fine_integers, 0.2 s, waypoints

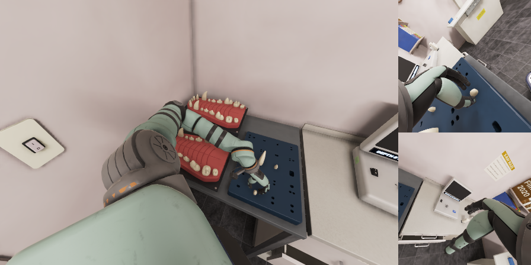R 429 -173 624, 0 0 -100, 100 0 0, 81, tips 13 -10 103, 18 89 104, 3 90 105. L 370 167 37, 0 0 -100, -51 86 0, 24, tips 13 -21 105, 20 -57 105, 6 -58 105. Base. Head 58 44. Camera 37 70 608, 38 62 -69, 85 -52 0
42946,-17298,62417,22218,22203,-20,8060,1260,-1036,10329,1784,8899,10428,338,8962,10528,37026,16695,3669,8346,-30246,34,2441,1277,-2071,10457,2033,-5745,10536,586,-5799,10541,0,0,0,10207,7615

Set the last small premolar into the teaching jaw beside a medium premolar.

42918,-17269,62426,22209,22198,-13,8060,1258,-1031,10331,1785,8896,10429,337,8960,10529,37451,16070,2226,8904,-30204,41,2440,1294,-2079,10458,2035,-5738,10538,584,-5805,10538,13,0,-2,10201,7613
